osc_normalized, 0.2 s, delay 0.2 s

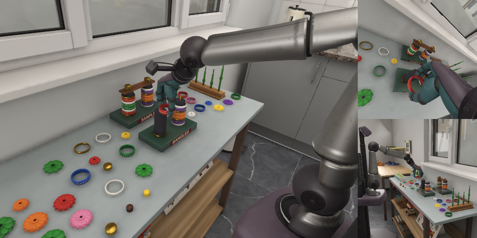R 494 168 176, 0 0 -100, 100 -9 0, 49, tips 15 15 124, 21 78 126, 4 79 125, -13 74 122, -28 76 109. Base. Camera -56 505 536, 69 -49 -53, -54 -84 8

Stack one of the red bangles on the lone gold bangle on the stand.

[0.067, -0.009, -0.031, 0.009, -0.007, 0.012, 0.29, 0.000, 0.000, 0.000, 0.000, 0.000, 0.000, 0.000, 0.000, 0.000, 0.000, 0.000, 0.000, 0.000, 0.000, 0.000, 0.000, 0.000, 0.000]
